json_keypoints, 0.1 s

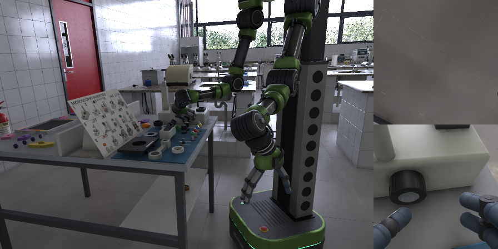R 465 -262 58, -54 -54 -64, -78 60 15, 49, tips 0 -34 145, 12 33 146, -12 33 146. L 442 594 16, 0 0 -100, -100 0 0, 126, tips 0 75 145, 12 -74 147, -12 -74 147. Base. Camera 840 1204 438, -23 -93 -27, -97 25 -4
{"right": {"points": [529.9, -196.5, 134.6, 491.9, -282.6, 52.5, 437.6, -241.1, 63.2], "thumb": [0.0, -33.7, 144.8], "index": [11.5, 32.5, 146.3], "middle": [-11.5, 32.6, 146.3]}, "left": {"points": [442.0, 593.9, 135.7, 368.8, 593.6, 15.8, 514.9, 593.6, 15.6], "thumb": [0.0, 75.2, 145.4], "index": [11.5, -74.1, 146.5], "middle": [-11.5, -74.1, 146.5]}, "base": [0.0, 0.0, 0.000]}

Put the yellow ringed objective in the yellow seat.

{"right": {"points": [528.6, -195.6, 136.1, 490.5, -280.6, 52.7, 436.1, -238.3, 63.6], "thumb": [0.0, -33.1, 144.8], "index": [11.5, 32.3, 146.3], "middle": [-11.5, 33.1, 146.3]}, "left": {"points": [442.4, 593.7, 135.7, 369.1, 593.6, 15.8, 515.2, 593.6, 15.5]}, "base": [0.0, -0.1, 0.000]}
